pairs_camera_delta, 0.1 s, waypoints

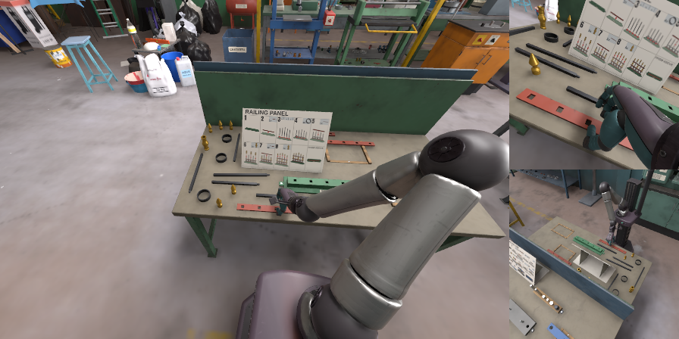R 97 153 796, -31 58 75, 7 -77 63, 23, tips 16 20 106, 17 73 107, 6 44 74, -10 40 66, -21 39 59. Base. Head 10 50. Camera 747, 0 -65 -76

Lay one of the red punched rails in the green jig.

position x=-1 y=+9 z=+9 rotation rx=+0.0 ry=+0.1 rz=-0.6 grip=-1 thumb thumb_x=+0 thumb_y=+0 thumb_z=+0 index index_x=-1 index_y=-1 index_z=+0 middle middle_x=+0 middle_y=+0 middle_z=+0 ring ring_x=+0 ring_y=+0 ring_z=+0 little little_x=+0 little_y=+0 little_z=+0
